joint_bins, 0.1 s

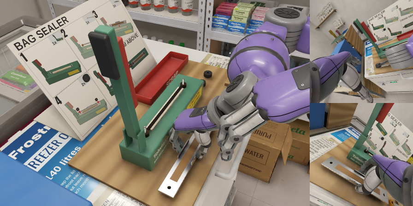R joints 127 25 -90 99 56 -95 95, 590 -58 43, -1 0 -100, 92 -40 -1, 33, tips 15 22 124, 24 70 125, 6 70 125, -10 42 56. L joints 138 35 -55 111 78 -115 67, 482 105 273, 0 0 -100, -100 0 0, 96, tips 15 12 123, 21 -106 124, 4 -106 125, -13 -107 122. Torso joints 304. Camera 587 360 556, 14 -74 -66, -99 -14 -6

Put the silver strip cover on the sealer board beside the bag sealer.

126 128 127 128 126 129 129 49 128 128 128 128 128 128 128 128 128 128 128 128 128 128 128 128 128 128 128 255 128 128 128 128 128 128 128 128 128 128 128 128 128
